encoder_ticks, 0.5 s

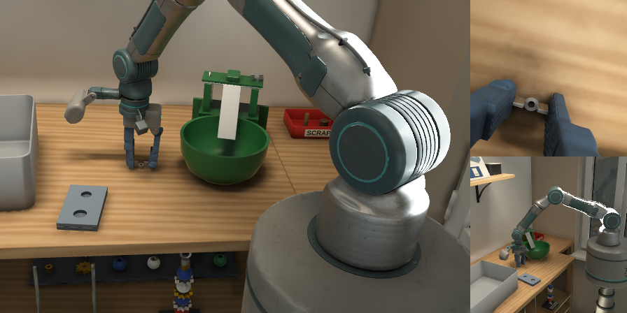R joints -49 61 81 0 37 38, 448 487 16, 0 1 -100, -20 98 1, 34. Torso joints 310. Base. Camera -701 149 741, 86 8 -50, 14 -99 9
1487,2743,2969,2050,2472,2476,34,310,0,0,2048

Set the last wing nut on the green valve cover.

1488,2729,2975,2050,2481,2472,25,310,0,0,2048
